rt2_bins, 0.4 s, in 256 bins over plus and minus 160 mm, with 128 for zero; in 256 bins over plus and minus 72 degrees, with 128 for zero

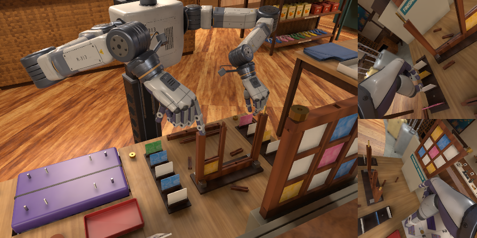R 641 -296 347, 0 0 -100, 91 42 0, 72, tips 15 -12 123, 15 105 124, 6 43 74, -10 40 66, -22 39 60. L 548 135 142, 3 9 -100, -98 18 -1, 3, tips 15 -34 123, 16 -60 124, 6 -43 73, -10 -40 65, -21 -39 59. Base. Camera 1019 -579 719, -64 48 -60, 61 79 -3

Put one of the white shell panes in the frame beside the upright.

0 128 128 128 128 128 128 66 128 128 128 128 128 128 128 128 128 128 128 128 128 128 128 132 147 102 122 130 121 255 129 127 128 128 129 129 129 128 128 128 127 128 128 128 128 128 128 128
